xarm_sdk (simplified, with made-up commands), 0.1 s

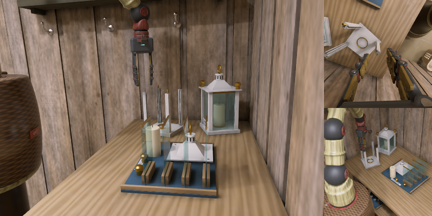R 550 301 240, 0 0 -100, -97 -24 0, 46. Base. Camera 636 -793 365, -1 97 -22, 100 0 -4
arm.set_servo_cartesian([549.5, 301.1, 239.6, 179.7, -0.1, -75.9])
arm.set_gripper_position(298)
base.move(0.0, 0.0, 0.0)

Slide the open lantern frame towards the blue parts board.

arm.set_servo_cartesian([551.0, 302.4, 208.0, 179.7, -0.1, -75.9])
base.move(0.2, 0.0, 0.0)
